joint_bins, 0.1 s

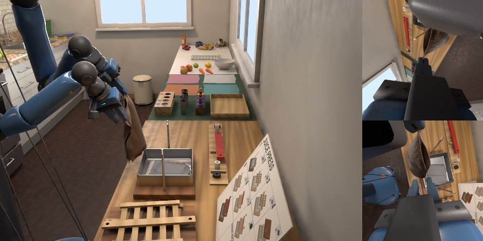R joints -14 -1 124 22 -96 -68, 454 -35 277, 30 46 -84, 95 -9 30, 24. L joints -40 7 126 -38 -114 -72, 453 66 340, 51 31 -81, -86 9 -51, 2. Torso joints 842. Base. Camera 702 -1071 709, -3 92 -40, 100 2 -3

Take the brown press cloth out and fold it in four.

128 128 128 128 128 128 66 128 128 128 128 128 128 0 128 128 128 128
